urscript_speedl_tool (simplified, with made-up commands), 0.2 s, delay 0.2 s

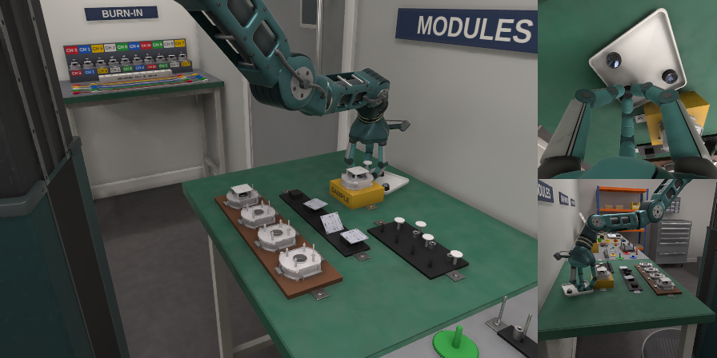R 235 409 910, 0 100 0, -34 0 -94, 12, tips 0 -14 152, 13 7 152, -12 7 152. Base. Camera 429, -1 42 91, 100 2 0

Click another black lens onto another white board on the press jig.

speedl(in_tool([-0.010, 0.025, -0.101, -0.03, 0.03, -0.09]), a=5)
rq_move(255)
set_thumb([0.000, 0.000, 0.000])
set_index([0.000, 0.000, 0.000])
set_middle([0.000, 0.000, 0.000])
set_base([0.000, 0.000, 0.00])
